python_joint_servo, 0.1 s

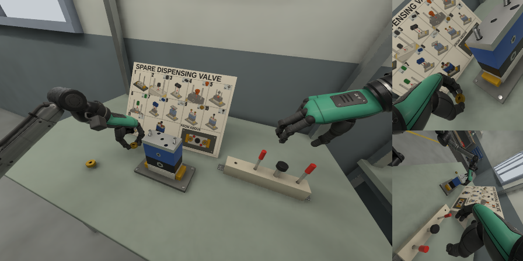R joints 146 109 -96 127 115 -86 -43, 378 -354 182, 25 -10 -96, 44 90 2, 64, tips 15 7 124, 23 86 125, 7 86 125, -10 40 66, -22 39 59. L joints 70 30 -40 92 67 -82 -14, 602 79 41, 0 0 -100, -56 83 0, 18, tips 15 -32 124, 24 -65 125, 6 -64 125, -10 -41 58, -22 -41 52. Torso joints 144. Base. Head -16 22. Camera 206 -25 376, 77 -25 -59, -26 -96 7
right.servo_j([2.551, 1.903, -1.673, 2.215, 2.011, -1.497, -0.756])
right.gripper.move(0.064)
right.move_thumb(0.015, 0.007, 0.124)
right.move_index(0.023, 0.086, 0.125)
right.move_middle(0.007, 0.086, 0.125)
right.move_ring(-0.010, 0.040, 0.066)
right.move_little(-0.022, 0.039, 0.059)
left.servo_j([1.228, 0.518, -0.703, 1.606, 1.161, -1.424, -0.238])
left.gripper.move(0.018)
left.move_thumb(0.015, -0.032, 0.124)
left.move_index(0.024, -0.065, 0.125)
left.move_middle(0.006, -0.064, 0.125)
left.move_ring(-0.010, -0.041, 0.058)
left.move_little(-0.022, -0.041, 0.052)
torso.move(0.144)
base.move(0.000, 0.000, 0.000)
head.move(-0.276, 0.377)

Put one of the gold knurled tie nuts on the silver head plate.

right.servo_j([2.550, 1.904, -1.675, 2.215, 2.010, -1.496, -0.757])
right.gripper.move(0.063)
right.move_little(-0.021, 0.039, 0.059)
left.servo_j([1.304, 0.498, -0.688, 1.647, 1.179, -1.511, -0.153])
left.gripper.move(0.003)
left.move_thumb(0.016, -0.049, 0.118)
left.move_index(0.023, -0.056, 0.122)
left.move_middle(0.006, -0.056, 0.121)
left.move_little(-0.021, -0.041, 0.052)
